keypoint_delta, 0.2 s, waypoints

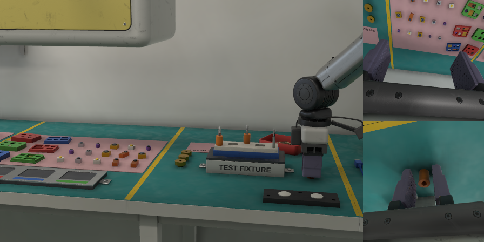R 289 349 1049, 0 100 0, -18 0 -98, 28. L -195 74 1161, 0 100 0, -98 0 18, 94. Base. Camera 369, 0 22 97, 100 0 0

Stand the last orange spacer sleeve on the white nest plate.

R500501499499500501499500501 L500500500 B500500500
